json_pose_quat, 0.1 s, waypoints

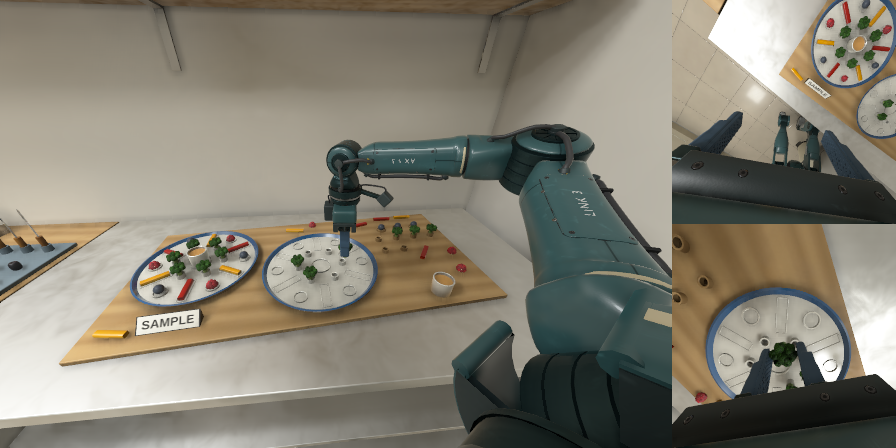R 464 -299 109, -1 -1 -100, -82 58 0, 34. L 507 223 369, 0 0 -100, 0 -100 0, 110. Base. Head -32 31. Camera 106 -48 428, 73 -46 -51, -53 -85 0
{"right": {"position": [0.464, -0.299, 0.109], "rotation": [0.008, 0.459, -0.888, 0.002], "gripper": 0.034}, "left": {"position": [0.507, 0.223, 0.369], "rotation": [0.000, 1.000, 0.000, 0.000], "gripper": 0.110}, "base": [0.000, 0.000, 0.000], "head": [-0.561, 0.533]}

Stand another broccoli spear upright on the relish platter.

{"right": {"position": [0.465, -0.273, 0.105], "rotation": [0.006, 0.460, -0.888, 0.000], "gripper": 0.032}, "left": {"position": [0.506, 0.223, 0.369]}, "head": [-0.570, 0.534]}
